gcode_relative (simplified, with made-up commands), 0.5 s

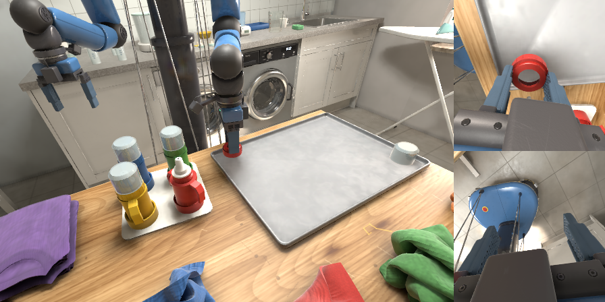R 289 -250 182, 0 0 -100, 0 -100 0, 94. L 399 192 66, 0 0 -100, 99 10 0, 47. Base. Camera 928 167 423, -81 1 -58, 7 100 -7

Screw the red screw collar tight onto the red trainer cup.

T2 G91 G1 X57.9 Y-44.3 Z70.7 A0.0 B-0.1 C19.9 S37.0
